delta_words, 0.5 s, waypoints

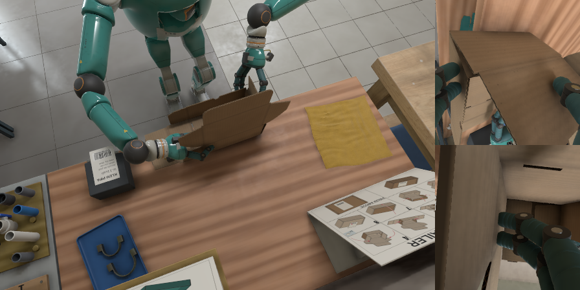R -21 806 317, 88 38 28, -36 16 92, 0, tips 0 -19 143, 12 -3 142, -12 -7 141. L 119 766 485, -6 74 -67, 53 -55 -65, 101, tips 0 59 146, 12 -58 147, -12 -59 146. Base. Camera 1646, 1 93 36, 100 -1 0

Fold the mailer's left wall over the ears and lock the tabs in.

R left 1 down 18 away 2 tipaway 1 tipleft 2t500525488i500489493m500489494 L left 20 down 4 near 20 tipaway 13 cw 7 tipright 9 close 1t500500499m500503501 B500500500
